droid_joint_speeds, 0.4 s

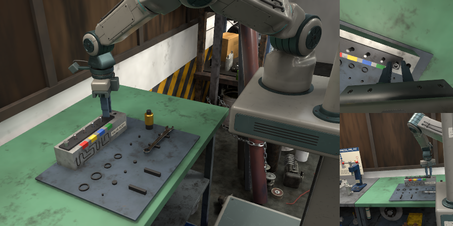R joints -61 61 -51 91 56 56 146, 552 292 98, -1 -1 -100, 43 -90 0, 22. Torso joints 591. Base. Camera -17 968 556, 40 -78 -47, -89 -45 0

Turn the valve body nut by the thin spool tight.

[0.21, -0.17, 0.36, -0.01, -0.36, -0.19, -1.88, 0.80, 0.001, 0.000, 0.000, 0.000]
